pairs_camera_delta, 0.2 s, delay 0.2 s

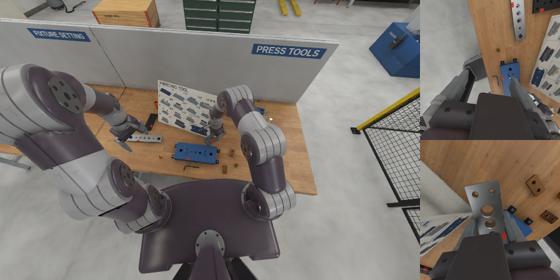R 35 -26 910, 0 49 87, 62 68 -39, 56. L -331 0 636, -1 50 87, 50 -75 43, 94. Base. Camera 863, 0 -50 -86

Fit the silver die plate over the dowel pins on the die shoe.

R: position x=-84 y=+59 z=-50 rotation rx=-0.4 ry=+14.4 rz=+25.5 grip=-10 | L: position x=+0 y=+0 z=+1 rotation rx=+0.1 ry=+0.0 rz=+0.0 | base forward=+0 left=+0 turn_left=+0.0
